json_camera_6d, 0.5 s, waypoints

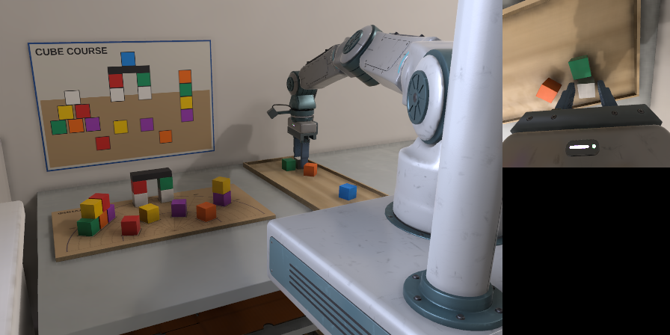R 146 -21 1298, 1 96 29, -26 -28 93, 44. Base. Camera 382, -1 -96 -29
{"arm": {"position": [0.146, -0.021, 1.298], "rotation": [-0.966, 0.087, -0.245, -0.260, -0.275, 0.925], "gripper": 0.044}, "base": [0.000, 0.000, 0.000]}

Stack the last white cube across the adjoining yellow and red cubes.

{"arm": {"position": [0.146, -0.018, 1.299], "rotation": [-0.965, 0.088, -0.246, -0.260, -0.276, 0.925], "gripper": 0.044}, "base": [0.000, 0.000, 0.000]}
